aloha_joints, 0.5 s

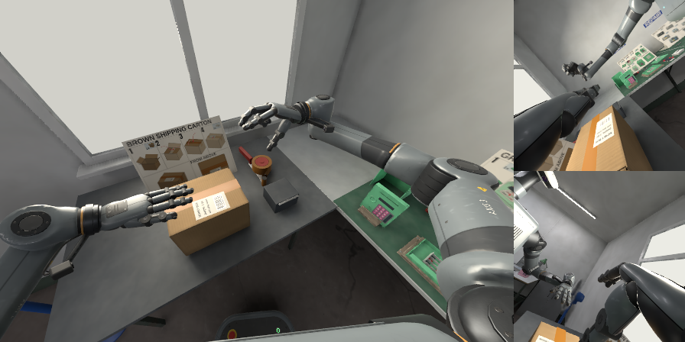R joints 62 54 -64 74 -8 76 89, 539 -45 395, -30 73 -61, -9 61 78, 96, tips 17 -13 122, 29 104 124, 6 107 125, -13 40 66. L joints -26 48 17 123 -72 64 115, 376 221 247, 20 -39 -90, -41 80 -44, 28, tips 58 -103 74, 33 -143 97, 6 -153 101, -22 -141 101. Torso joints 700. Base. Head -5 46. Camera 131 -6 677, 69 -6 -72, -8 -100 0
[-0.450, 0.846, 0.294, 2.145, -1.262, 1.125, 2.012, 0.29, 0.058, -0.103, 0.074, 0.033, -0.143, 0.097, 0.006, -0.153, 0.101, -0.022, -0.141, 0.101, 1.075, 0.947, -1.110, 1.298, -0.141, 1.334, 1.557, 1.00, 0.017, -0.013, 0.122, 0.029, 0.104, 0.124, 0.006, 0.107, 0.125, -0.013, 0.040, 0.066, 0.700, 0.000, 0.000, 0.000, -0.081, 0.800]

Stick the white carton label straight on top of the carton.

done
